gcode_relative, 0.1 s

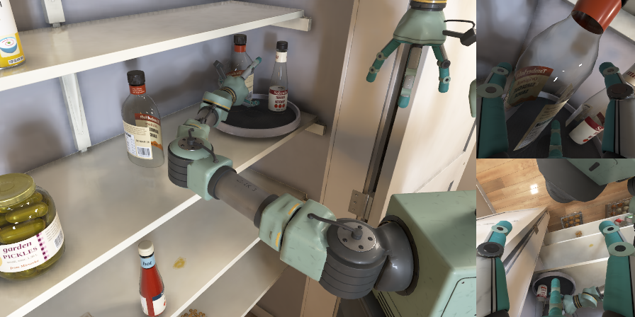R 313 32 262, 0 0 -100, 0 100 0, 142, tips 0 -82 147, 71 41 147, -71 41 147. L 790 294 116, 89 -46 0, -23 -44 87, 142, tips 0 82 147, 71 -41 147, -71 -41 146. Camera -354 451 509, 85 -10 -51, -11 -99 2

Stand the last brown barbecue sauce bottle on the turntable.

T2 G91 G1 X-0.7 Y-0.8 Z0.0
